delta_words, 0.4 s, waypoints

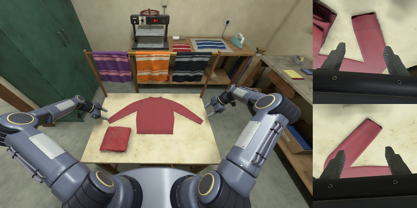R 372 688 504, -42 91 1, -1 0 -100, 71. L -370 718 496, 47 86 19, -37 -1 93, 68. Base. Head 0 50. Camera 1599, 0 77 64, 100 0 0

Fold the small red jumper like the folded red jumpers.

R right 0 L left 1 down 25 near 6 tipaway 2 ccw 17 tipright 4 B500500500 E500500
